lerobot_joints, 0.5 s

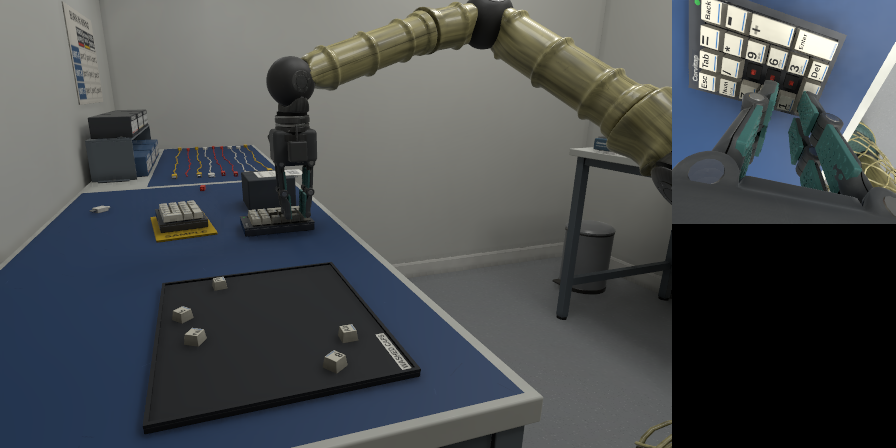R joints 139 44 37 98 -59 -73 106, 756 -336 911, 0 -1 -100, -95 -31 0, 24. Torso joints 444. Camera 652 521 1129, 3 -96 -28, -100 -3 -1
{"j1.pos": 138.5, "j2.pos": 43.6, "j3.pos": 36.7, "j4.pos": 98.2, "j5.pos": -58.5, "j6.pos": -72.8, "j7.pos": 105.7, "grip.pos": 21, "t1.pos": 444.2}

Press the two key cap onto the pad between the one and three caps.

{"j1.pos": 136.7, "j2.pos": 39.5, "j3.pos": 41.4, "j4.pos": 96.9, "j5.pos": -56.4, "j6.pos": -74.2, "j7.pos": 100.7, "grip.pos": 21, "t1.pos": 442.7}
